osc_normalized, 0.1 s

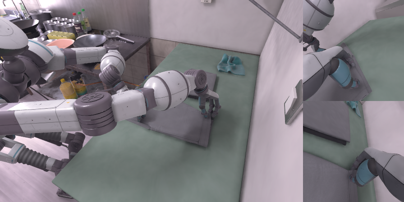R 1036 18 27, 6 -37 -93, 85 51 -15, 13, tips 22 44 151, 29 75 153, 6 79 153. L 640 16 28, 11 -7 -99, -84 53 -13, 49, tips 21 -23 154, 30 -93 154, 5 -93 155. Base. Camera 785 -590 697, -6 73 -68, 100 3 -5

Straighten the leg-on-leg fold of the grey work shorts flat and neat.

[0.000, 0.000, 0.000, 0.000, 0.000, 0.000, 0.89, 0.000, 0.000, 0.000, 0.000, -0.010, -0.005, 0.000, -0.008, -0.002, 0.000, 0.000, 0.000, 0.000, 0.000, 0.000, 0.13, 0.000, 0.000, 0.000, 0.000, 0.000, 0.000, 0.000, 0.000, 0.000, 0.000, 0.000, 0.000]
